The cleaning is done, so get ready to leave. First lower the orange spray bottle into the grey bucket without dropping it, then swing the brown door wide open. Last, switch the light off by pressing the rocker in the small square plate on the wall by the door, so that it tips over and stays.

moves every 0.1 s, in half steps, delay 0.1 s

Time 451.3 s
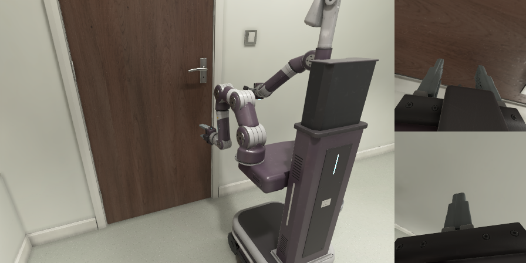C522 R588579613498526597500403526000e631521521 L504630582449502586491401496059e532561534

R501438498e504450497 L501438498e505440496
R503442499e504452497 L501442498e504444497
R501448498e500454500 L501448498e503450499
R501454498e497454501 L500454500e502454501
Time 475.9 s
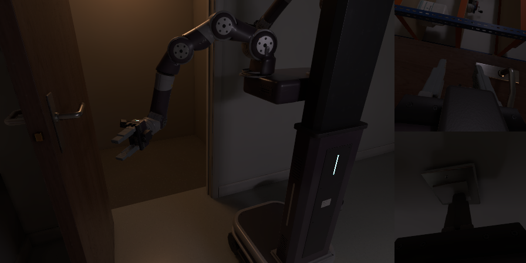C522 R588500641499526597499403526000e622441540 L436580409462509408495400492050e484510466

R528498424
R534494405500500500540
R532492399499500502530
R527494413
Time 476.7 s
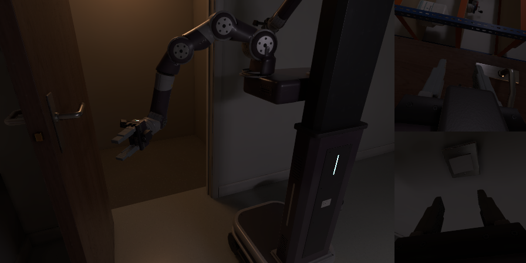C522 R595498615498526597500403526060e631435524 L436580409462509408495400492050e484510466

hold
hold
hold
hold
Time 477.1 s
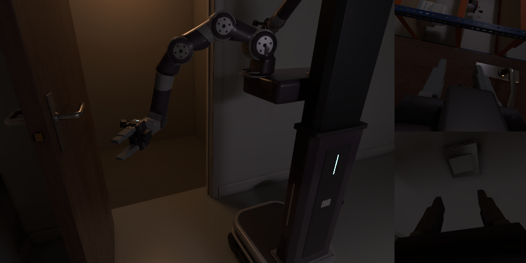C522 R595499615498526597500403526060e631435524 L436580409462509408495400492050e484510466

hold
hold
hold
hold
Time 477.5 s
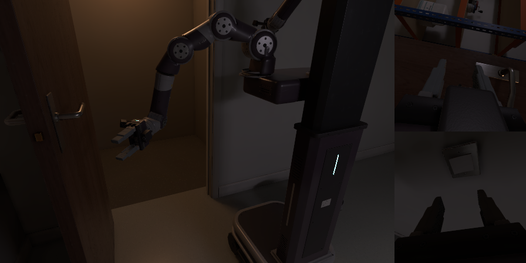C522 R595499615498526597500403526060e631435524 L436580409462509408495400492050e484510466

hold
hold
hold
hold
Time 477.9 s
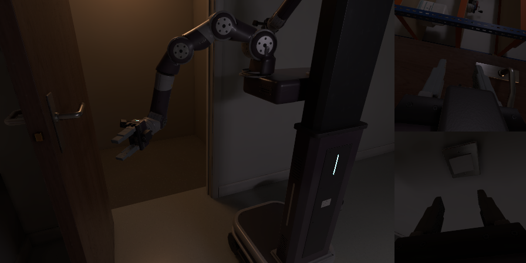C522 R595499615498526597500403526060e631435524 L436580409462509408495400492050e484510466

done
